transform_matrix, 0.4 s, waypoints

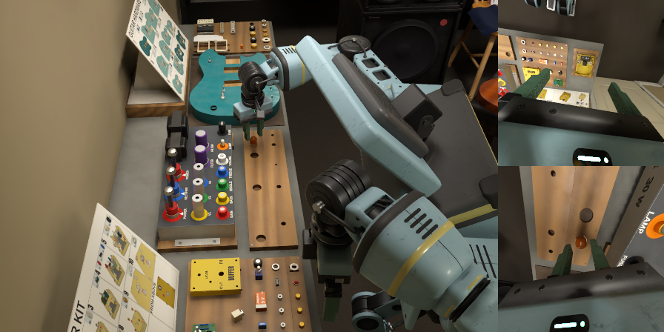R 471 -480 45, 0 0 -100, 86 51 0, 34. L 315 296 360, 0 0 -100, 0 100 0, 110. Base. Camera 404 811 1081, 5 -74 -67, -100 -5 -2
right matrix: -0.506 0.863 0.000 0.471 0.863 0.506 0.001 -0.480 0.001 0.001 -1.000 0.045; gripper: 0.034
left matrix: -1.000 0.000 0.001 0.315 0.000 1.000 0.000 0.296 -0.001 0.000 -1.000 0.360; gripper: 0.110
base: 0.000 0.000 0.000

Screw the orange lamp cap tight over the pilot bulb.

right matrix: -0.504 0.864 0.000 0.471 0.864 0.504 0.002 -0.479 0.002 0.001 -1.000 0.017
left matrix: -1.000 0.000 0.000 0.315 0.000 1.000 0.000 0.296 0.000 0.000 -1.000 0.360
